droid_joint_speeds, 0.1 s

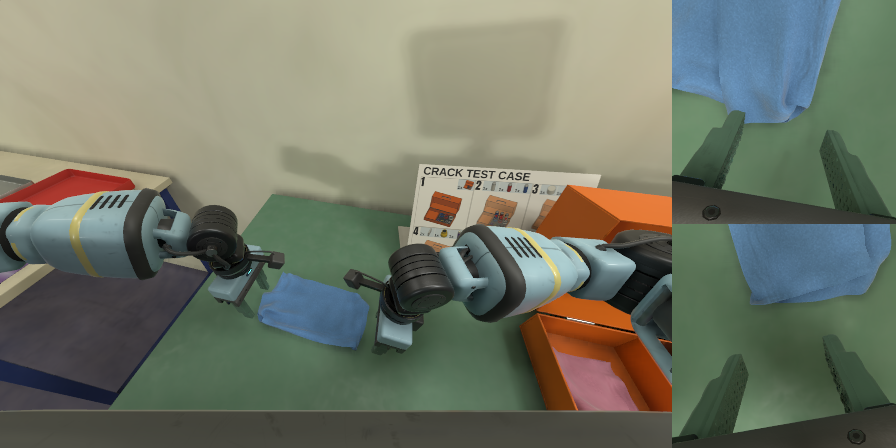R joints 93 35 -92 131 72 -83 19, 323 -88 79, 3 11 -99, 97 -24 0, 59. L joints 111 46 -110 119 -93 70 148, 394 180 78, -3 -9 -100, -97 25 1, 59. Torso joints 475. Base. Head 0 44. Camera 148 0 550, 72 0 -70, 0 -100 0

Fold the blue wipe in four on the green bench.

[-0.05, 0.57, 0.13, 0.06, 0.04, 0.34, -0.51, 0.40, -0.07, 0.12, 0.15, -0.49, 0.40, -0.04, -0.71, 0.40, 0.000, 0.000, 0.000, 0.00, 0.00, 0.00]
